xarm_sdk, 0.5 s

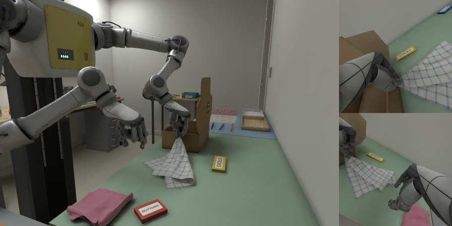R 455 -104 123, 0 17 -98, 100 0 0, 26, tips 14 21 134, 16 80 136, 7 47 80, -11 44 71. L 534 142 93, 0 0 -100, -98 -18 0, 0, tips 17 -43 133, 18 -58 134, 7 -49 67, -11 -46 60. Base. Camera 782 -637 344, -35 92 -19, 93 36 0
right.set_servo_cartesian([455.4, -103.7, 122.7, 179.7, -10.1, 90.2])
right.set_gripper_position(212)
right.move_thumb(13.8, 21.5, 133.7)
right.move_index(15.9, 80.1, 135.8)
right.move_middle(7.0, 46.9, 80.1)
right.move_ring(-10.7, 43.8, 71.1)
left.set_servo_cartesian([533.6, 141.9, 92.9, -179.8, -0.1, -79.8])
left.set_gripper_position(0)
left.move_thumb(17.4, -42.8, 133.0)
left.move_index(18.1, -57.9, 134.0)
left.move_middle(7.1, -48.7, 67.3)
left.move_ring(-10.7, -46.3, 60.0)
base.move(0.0, 0.0, 0.0)

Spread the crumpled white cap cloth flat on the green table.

right.set_servo_cartesian([512.8, -71.1, 68.8, 173.5, -7.0, 86.7])
right.set_gripper_position(211)
right.move_thumb(13.7, 21.1, 133.7)
right.move_index(15.8, 79.7, 135.8)
right.move_middle(7.0, 47.0, 80.3)
right.move_ring(-10.7, 43.8, 71.2)
left.set_servo_cartesian([533.7, 142.0, 92.8, -179.8, -0.2, -79.8])
left.move_thumb(22.4, -82.7, 110.0)
left.move_index(26.7, -19.9, 109.1)
left.move_middle(7.0, -48.0, 68.0)
left.move_ring(-10.7, -45.4, 60.6)
base.move(0.1, -0.1, 0.0)
